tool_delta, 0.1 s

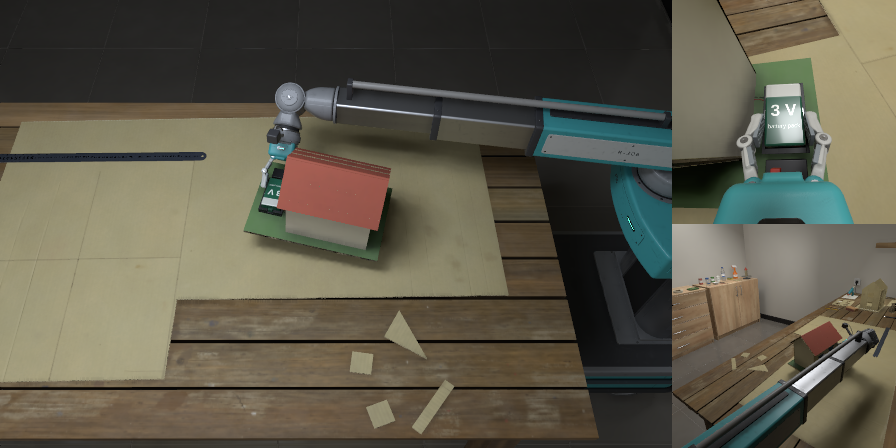R -130 1122 849, -18 56 -81, -98 0 21, 43. Camera 1233, 0 83 55, 100 0 0

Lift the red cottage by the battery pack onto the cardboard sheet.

R473498459494500505491
